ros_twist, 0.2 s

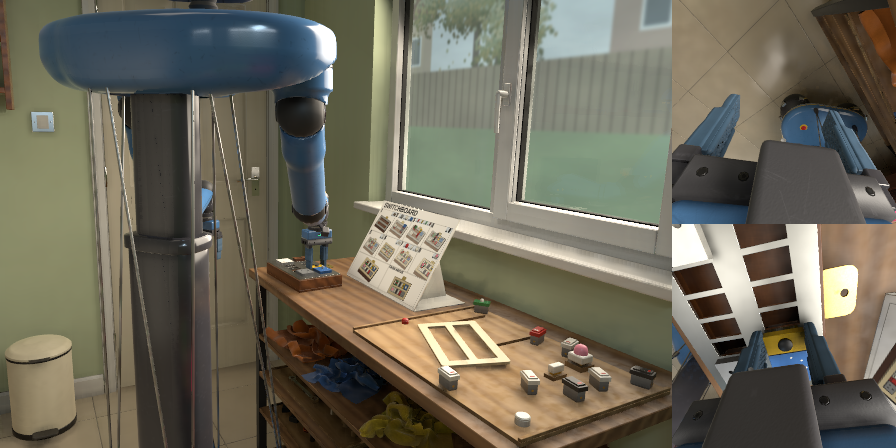R 631 -32 60, 0 0 -100, 77 -63 0, 44. L 535 350 76, 0 0 -100, 0 -100 0, 94. Base. Camera -1073 -730 548, 92 34 -18, 35 -94 2

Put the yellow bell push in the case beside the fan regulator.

right_twist: {linear: {x: 0.000, y: -0.001, z: 0.010}, angular: {x: 0.00, y: 0.00, z: 0.00}}
right_gripper: {position: 0.034}
left_twist: {linear: {x: 0.000, y: 0.000, z: 0.000}, angular: {x: 0.00, y: 0.00, z: 0.00}}
left_gripper: {position: 0.094}
cmd_vel: {linear: {x: 0.000, y: 0.000}, angular: {z: 0.00}}
